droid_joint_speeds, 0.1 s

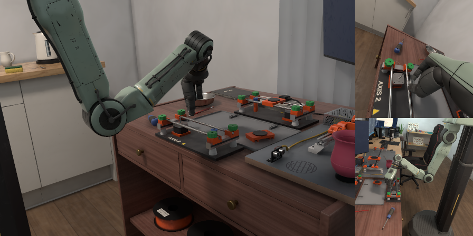R joints 3 8 115 34 -103 -53, 522 98 101, 1 -1 -100, 44 90 0, 2, tips 19 42 148, 21 73 149, 8 53 76, -13 51 68. Torso joints 605. Base. Camera -92 -809 412, 50 81 -30, 84 -54 -6

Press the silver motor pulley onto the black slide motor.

[-0.11, -0.11, 0.18, -0.03, -0.01, 0.12, 1.00, 0.000, 0.000, 0.000, 0.000, 0.000, 0.000, 0.000, 0.000, 0.000, 0.000, 0.000, 0.000, 0.000, 0.000, 0.000, 0.00]
